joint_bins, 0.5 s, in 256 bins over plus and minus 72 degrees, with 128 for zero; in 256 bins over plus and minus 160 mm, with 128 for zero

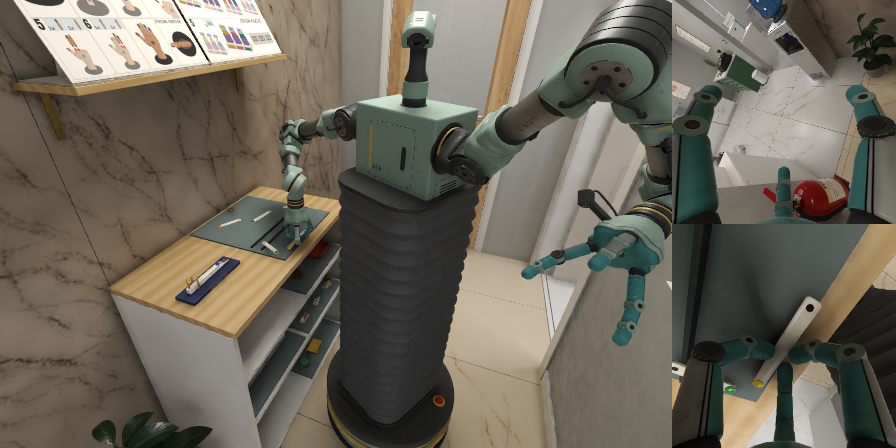R joints -7 75 -40 140 -163 89 100, 195 -345 18, 0 0 -100, -42 91 0, 15, tips 0 -20 133, 10 8 131, -12 8 131. L joints 146 36 86 130 35 131 33, 250 523 392, 90 -13 -41, -26 -92 -30, 142, tips 0 82 147, 71 -41 147, -71 -41 147. Torso joints 498. Base. Camera 761 600 732, -53 -68 -51, -78 63 -1

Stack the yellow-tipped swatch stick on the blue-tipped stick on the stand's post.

129 131 130 132 131 129 129 1 128 128 128 128 128 128 127 128 128 128 128 128 128 128 128 128 255 128 128 128 128 128 128 128 128 128 128 128 128 128
